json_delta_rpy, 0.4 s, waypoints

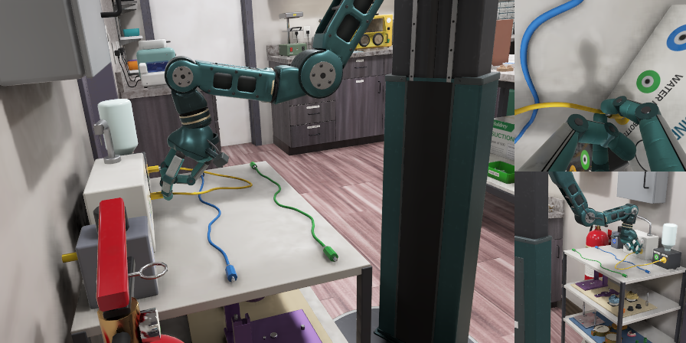R 506 -260 42, 44 -24 -87, 76 -41 50, 17, tips 0 29 105, 9 5 148, -9 5 148. Base. Camera 897 447 350, -63 -70 -33, -73 68 -7

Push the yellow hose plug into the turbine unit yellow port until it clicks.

{"arm": {"position": {"x": 4.7, "y": -2.7, "z": -1.1}, "rotation": {"roll": 0.0, "pitch": 0.0, "yaw": 0.5}, "grip": 0.01, "thumb": {"thumb_x": 0.0, "thumb_y": -0.1, "thumb_z": -1.3}, "index": {"index_x": -13.7, "index_y": -8.3, "index_z": -9.2}, "middle": {"middle_x": 14.1, "middle_y": -7.5, "middle_z": -9.4}}}
